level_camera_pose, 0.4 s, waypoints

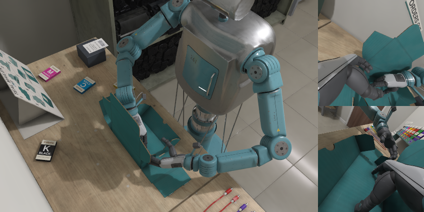R -25 1155 751, 0 100 -2, 46 -1 -89, 68, tips 16 -11 122, 15 100 125, 6 43 74. L 43 1072 666, -56 13 82, 79 -23 57, 65, tips 15 -6 125, 21 -87 125, 6 -85 125. Base. Camera 1169, 4 77 63, 100 -5 0
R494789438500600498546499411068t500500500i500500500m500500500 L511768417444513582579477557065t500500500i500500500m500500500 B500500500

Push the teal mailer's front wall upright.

R493791439500600500545500411053t503503500i500489502 L511770417445513582578474557067i500500499m492496500
